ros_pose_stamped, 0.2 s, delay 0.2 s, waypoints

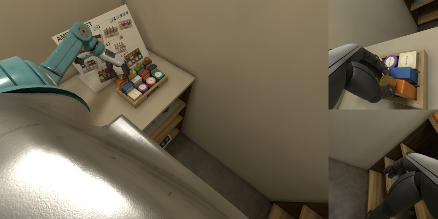R 138 -320 735, 0 0 -100, 88 -48 0, 96, tips 15 -12 123, 21 106 124, 4 106 125. L 331 529 973, -1 -1 -100, -65 76 0, 17, tips 16 -31 124, 23 -63 125, 6 -63 125. Base. Head 40 58. Camera 85 45 1474, 40 34 -85, 65 -76 0
right_pose: {position: {x: 0.1382, y: -0.3204, z: 0.7353}, orientation: {x: -0.860, y: -0.511, z: 0.002, w: 0.000}}
right_gripper: {position: 0.0960}
right_thumb: {thumb_x: 0.0150, thumb_y: -0.0120, thumb_z: 0.1231}
right_index: {index_x: 0.0212, index_y: 0.1056, index_z: 0.1242}
right_middle: {middle_x: 0.0041, middle_y: 0.1063, middle_z: 0.1253}
left_pose: {position: {x: 0.3306, y: 0.5293, z: 0.9728}, orientation: {x: 0.344, y: -0.939, z: 0.002, w: 0.005}}
left_gripper: {position: 0.0168}
left_thumb: {thumb_x: 0.0162, thumb_y: -0.0313, thumb_z: 0.1241}
left_index: {index_x: 0.0235, index_y: -0.0634, index_z: 0.1247}
left_middle: {middle_x: 0.0061, middle_y: -0.0630, middle_z: 0.1253}
base: {forward: 0.0000, left: 0.0000, turn_left: 0.000}
head: {pan: 0.702, tilt: 1.016}

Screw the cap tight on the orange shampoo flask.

right_pose: {position: {x: 0.1380, y: -0.3211, z: 0.7352}, orientation: {x: -0.858, y: -0.514, z: 0.003, w: -0.002}}
left_pose: {position: {x: 0.3312, y: 0.5301, z: 0.9733}, orientation: {x: 0.158, y: -0.987, z: 0.006, w: 0.004}}
left_gripper: {position: 0.0025}
left_thumb: {thumb_x: 0.0173, thumb_y: -0.0556, thumb_z: 0.1147}
left_index: {index_x: 0.0219, index_y: -0.0534, index_z: 0.1214}
left_middle: {middle_x: 0.0058, middle_y: -0.0503, middle_z: 0.1202}
head: {pan: 0.699, tilt: 1.015}
